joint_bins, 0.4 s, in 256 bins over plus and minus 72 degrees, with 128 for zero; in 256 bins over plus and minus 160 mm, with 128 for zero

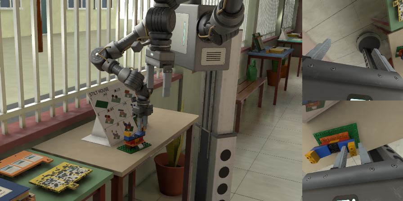R joints 58 19 -128 127 -68 -52 80, 202 -192 92, 0 0 -100, -89 -46 0, 30. L joints -29 128 20 115 -62 23 138, 427 468 466, 0 0 -100, 0 -100 0, 110. Torso joints 929. Base. Camera 894 1481 725, -39 -88 -26, -92 39 4

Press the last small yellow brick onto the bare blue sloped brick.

144 117 120 147 119 133 160 140 128 128 128 128 128 128 128 255 127 128 128 128
